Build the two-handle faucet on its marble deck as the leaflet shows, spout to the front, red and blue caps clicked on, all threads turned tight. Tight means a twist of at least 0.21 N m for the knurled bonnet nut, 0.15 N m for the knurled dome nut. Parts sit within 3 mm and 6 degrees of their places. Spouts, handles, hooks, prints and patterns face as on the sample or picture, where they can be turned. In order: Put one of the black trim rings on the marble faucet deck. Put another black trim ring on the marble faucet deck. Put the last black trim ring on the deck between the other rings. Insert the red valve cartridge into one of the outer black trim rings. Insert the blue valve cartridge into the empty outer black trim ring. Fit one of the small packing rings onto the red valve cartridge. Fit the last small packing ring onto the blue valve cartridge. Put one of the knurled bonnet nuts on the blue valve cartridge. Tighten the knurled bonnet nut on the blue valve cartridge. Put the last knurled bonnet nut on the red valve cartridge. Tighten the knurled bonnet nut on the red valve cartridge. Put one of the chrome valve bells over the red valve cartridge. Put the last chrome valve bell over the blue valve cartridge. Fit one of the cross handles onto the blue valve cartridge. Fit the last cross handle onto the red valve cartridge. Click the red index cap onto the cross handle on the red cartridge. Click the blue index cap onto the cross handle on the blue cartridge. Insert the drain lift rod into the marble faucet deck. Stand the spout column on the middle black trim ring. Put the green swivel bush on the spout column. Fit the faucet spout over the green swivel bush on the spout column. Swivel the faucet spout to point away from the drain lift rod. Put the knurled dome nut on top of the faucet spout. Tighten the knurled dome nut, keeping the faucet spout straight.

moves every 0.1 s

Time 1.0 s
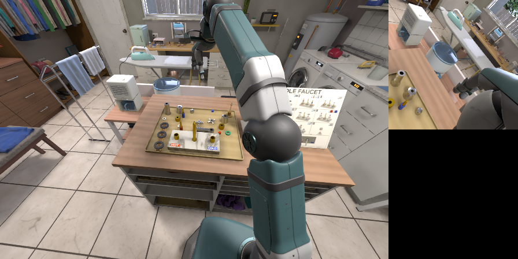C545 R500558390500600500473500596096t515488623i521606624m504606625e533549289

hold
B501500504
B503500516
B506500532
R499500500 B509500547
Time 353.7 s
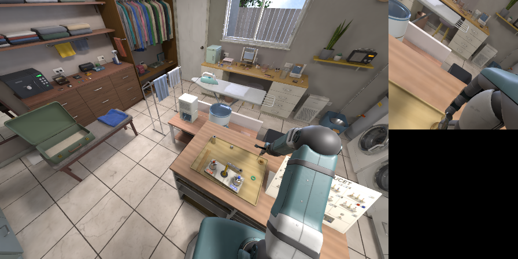C545 R613695378490599508561500579001t515534624i516557625m506544567e582573304

R447494489500492500500
R447495489499492500500m500500497
R447496489499491501500
R447496489500491501500
R447496489500491500500m500501498
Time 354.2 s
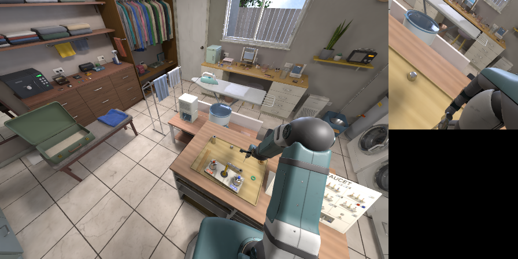C545 R585693372489599506547499588001t515534624i516557625m507544564e569564303

R446497489500490500500
R446498489499490501500
R448499489499490501500
R452501490500490500500
R466504493500493500500
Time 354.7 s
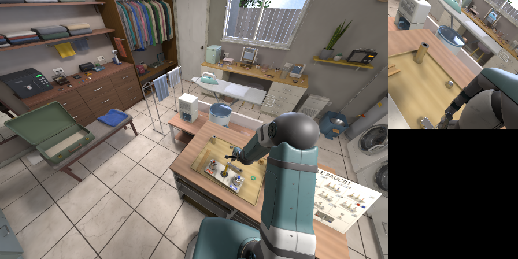C545 R559692366489599504530500596002t515534624i516557625m507545563e557559302

R481507497500496501500
R491506499
hold
hold
hold
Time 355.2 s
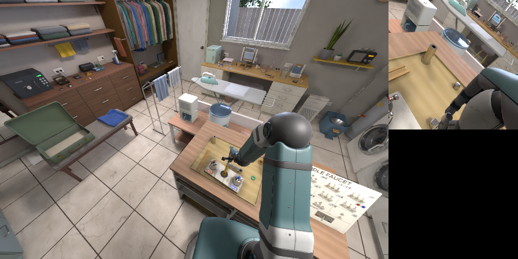C545 R556694365488599504528500596002t515534624i516557625m507545563e554560303

R504503498500501500500
R507505497500502500500
R506505498
R504504500
R502505501
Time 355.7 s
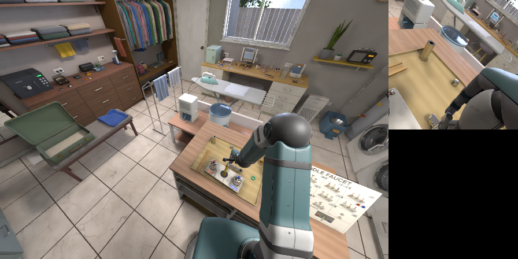C545 R558697364488599504529500596002t515534624i516557625m507545563e555562304

R502505502
R501503501
hold
hold
hold
R500507498
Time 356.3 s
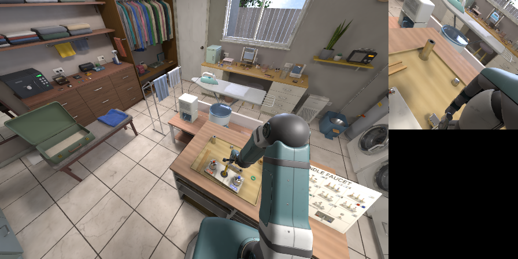C545 R558698365488599504529500596002t515534624i516557625m507545563e556563305

R499513497
R499514498
R499512499
R500506500
R500502499
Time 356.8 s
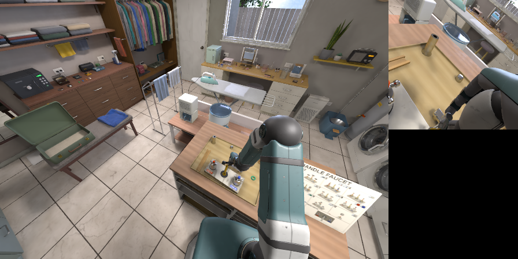C545 R558704364488599504529500596002t515534624i516557625m507545563e556567309

hold
R500500500
Rt501508498i501493497
Rt500503499i500498499
R500499500t500499500i500501500
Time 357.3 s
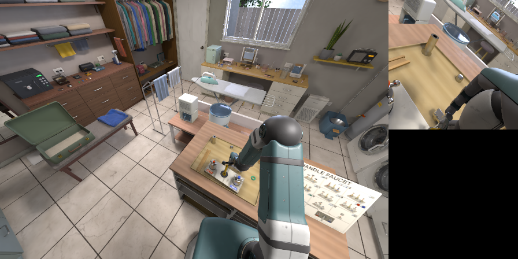C545 R558704364488599504529500596003t515534624i516558625m507545563e556568309

Rt500497500i500503500
R500498500t500495500i499505500
R500494500
R500490500t500498500i499504500m500499503
R500492499m500499504
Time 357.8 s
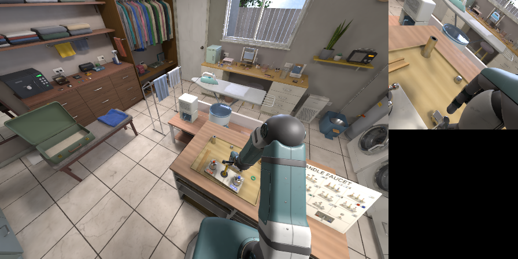C545 R558701364488599504529500596010t515529624i515564625m507544564e556565307

Rm500499508
Ri500501500
Rt500499500
Rm500500504
Rt500495501i500506501m499500507
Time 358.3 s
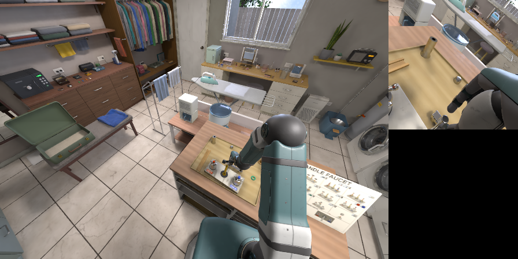C545 R558701364488599504529500596011t515529624i515565625m507543572e556565307

Rt500483503i500519502m499503523
Rt500470501i505531501m498523543
Rt500467498i506532498m499554546
Rt500474496i507522497m500559530
Ri505511497m502542510
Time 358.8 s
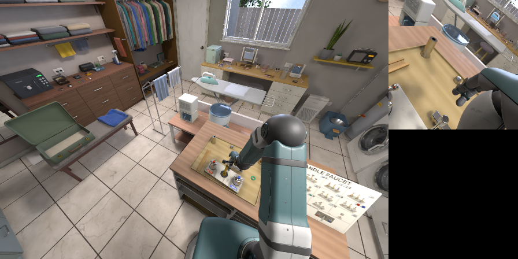C545 R558701364488599504529500596093t515492624i522604625m505596626e556565307

Rm502519500
hold
hold
hold
hold
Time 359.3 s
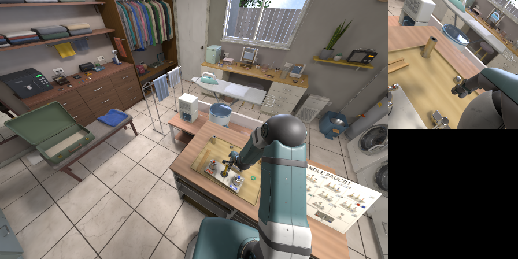C545 R558701364488599504529500596096t515488623i523601626m507606625e556565307

R499496506500499500500t500511502i501497500m500494500
R497493515500498499500t500519502i501491500m500488500
R493494529500495498500m500488500
R489496542500493497500t503514501m500488500
R487499549499492497500t501505500i500494499m500488500
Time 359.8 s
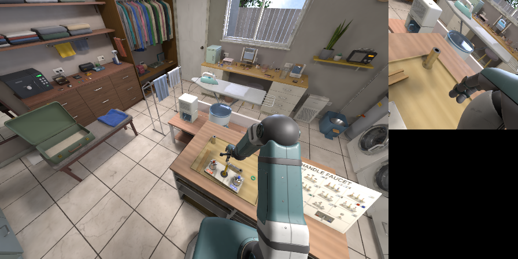C545 R554698378491600502521500598070t515507625i524592626m506592625e554566308

R487502551499491496500t501506500i500491499m500488500
R487503551500491496500i500490500m500495500
R486504551500491496500i500496500m500496500
R486506551500492496500
R486507551501492496500t500505500i500498500m500496500
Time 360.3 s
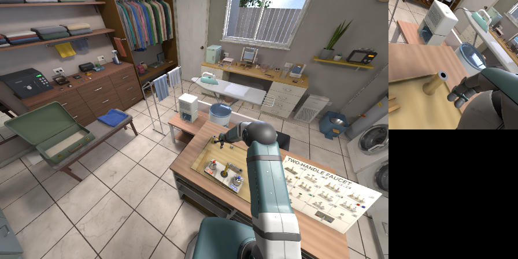C545 R547701406498600499505501600056t515512625i524583626m506582625e550581318

R486507551501492496500t500501500i500499500m500499500
R486508551501492496500t500505500i500496500m500497500
R487510549501494497500t500498500i500500499m500501500
R489511544501496498500i500501500
R493512529501497499500i500502500
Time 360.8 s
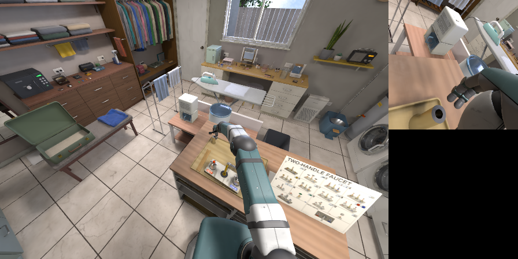C546 R541706432504600499493501600053t515513625i524582625m506581625e546607326

R496513514
R498508505
hold
hold
hold
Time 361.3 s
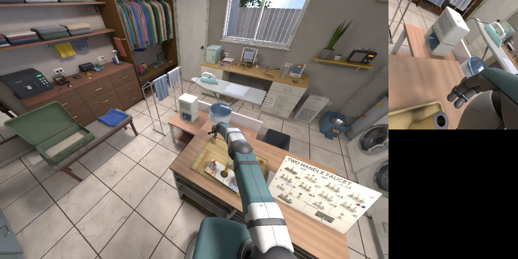C545 R540709434504600500492500600054t515512625i524582625m506581625e545616327

R501504500t500505500i500495500m500495500
R501509500
R500512500t500505500i500495500m500495500
R500512500t500504500i500495500m500495500
R500512499t500504500i500495500m500495500
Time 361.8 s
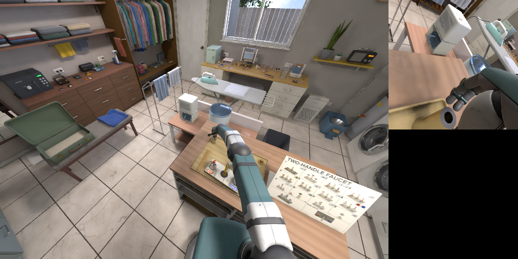C545 R540714434504600500492500600042t515518625i524575625m506575625e545620327

R500509500t500504500i500495500m500495500
Rt500504500i500495500m500495500
Rt500505500i500495500m500495500
Rt500505500i500495500m500495500
Rt500505500i500495500m500495500
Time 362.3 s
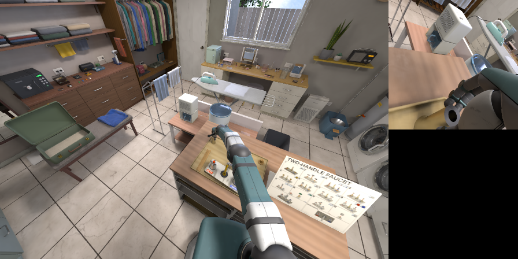C545 R540716434504600500492500600028t516524625i524568625m506567625e545623327

R501500500t499505500i500495500m500495500
Rt499505500i500494500m500499500
Rt500504499i499498499m500498499
R500499500t501512497i499496499m500495498
R500494500t502517495i499493498m500492497
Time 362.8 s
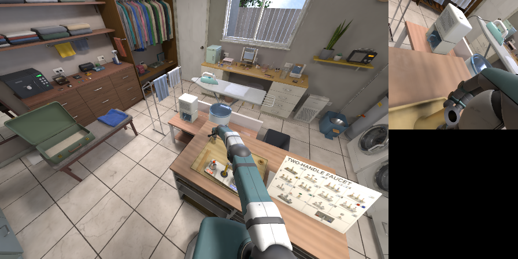C545 R540715434504600500492500600024t515527625i524565626m506566625e545623327

R500486499t502513496i499494498m500494497
R501474494t501514496i499492498m500492497
R502466487t501514496m499491497
R504466473500501500500t501517495i499491497
R505470459t501519495i498490497m499490497
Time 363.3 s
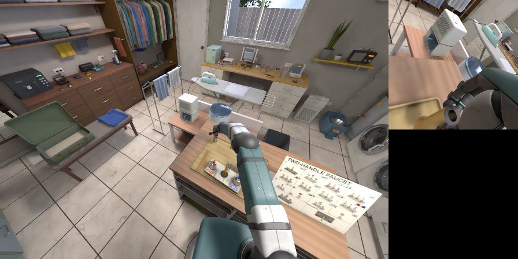C546 R541701425504600501493499600022t516527624i524564625m506565625e546601325

R506472452
R506474451499501500500
R507475451t502519494
R507476451499501500500
R507476452499501500500
